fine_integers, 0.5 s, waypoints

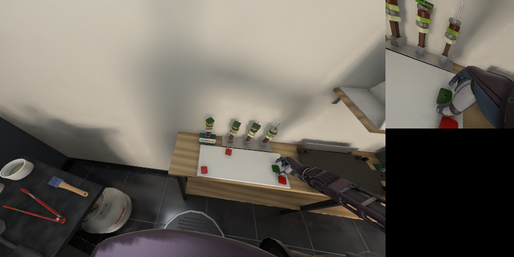R 423 -366 33, 8 33 -94, 98 -18 2, 33, tips 13 8 105, 12 69 105, 6 37 63, -8 34 55, -18 33 50. Base. Head 8 52. Camera 125 7 648, 61 9 -79, 14 -99 0
42334,-36571,3298,-22306,-18608,-4169,3258,1269,799,10479,1235,6939,10506,560,3695,6250,-837,3370,5524,-1754,3288,4989,0,0,0,1399,9062

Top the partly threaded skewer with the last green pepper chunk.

42003,-36451,2447,-22265,-18751,-4103,2039,1195,1575,10416,1236,5974,10509,561,3697,6261,-847,3355,5453,-1724,3292,5001,-23,-8,-1,1396,9059
